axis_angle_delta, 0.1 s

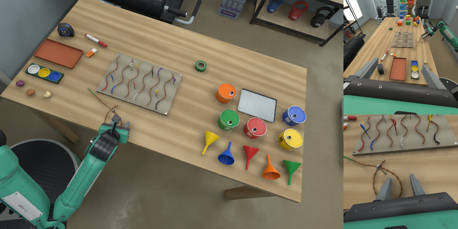R 328 -551 29, 75 2 -66, 3 -100 0, 45. L 587 83 335, 1 -91 -42, -98 8 -19, 110. Camera 29 -757 879, 42 0 -91, 22 -97 10

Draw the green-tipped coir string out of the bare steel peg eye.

right position: 0.0 0.0 0.0; rotation: -0.92 -0.40 0.00 0.2; gripper: 0.5
left position: 0.0 0.0 0.0; rotation: -0.58 -0.81 0.01 0.1
